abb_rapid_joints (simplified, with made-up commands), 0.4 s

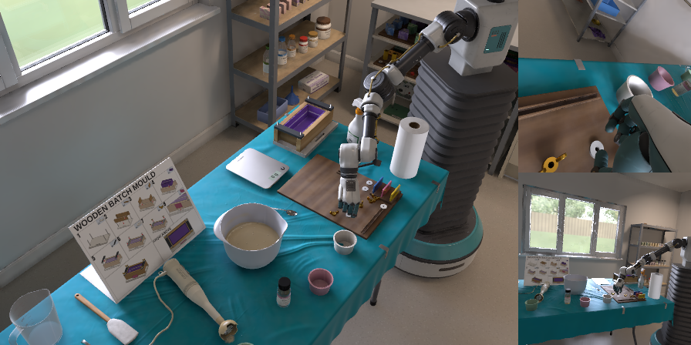R joints 2 54 59 68 -37 -16, 367 -667 34, 0 1 -100, 96 -27 0, 14, tips 17 26 107, 17 68 108, 6 44 74, -10 40 66, -21 39 59. Torso joints 407. Base. Camera 1561 -1351 1434, -72 20 -67, 27 96 0
MoveAbsJ [1.6,54.0,59.0,67.8,-37.4,-16.4], v10, fine, tool0;
g_MoveTo 14.4;
Set_thumb [16.9,26.3,106.6];
Set_index [17.1,67.8,108.2];
Set_middle [6.0,43.5,74.2];
Set_ring [-9.6,40.3,65.9];
Set_little [-21.5,39.1,59.4];
Set_torso [407.4];
Set_base [0.0,0.0,0.0];

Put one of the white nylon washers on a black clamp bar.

MoveAbsJ [2.5,53.6,56.3,69.9,-36.9,-20.2], v30, fine, tool0;
g_MoveTo 14.5;
Set_thumb [16.9,26.1,106.7];
Set_index [16.7,67.9,108.2];
Set_middle [6.0,43.3,74.0];
Set_ring [-9.6,40.4,66.0];
Set_little [-21.3,39.1,59.5];
Set_base [-0.1,0.0,0.0];
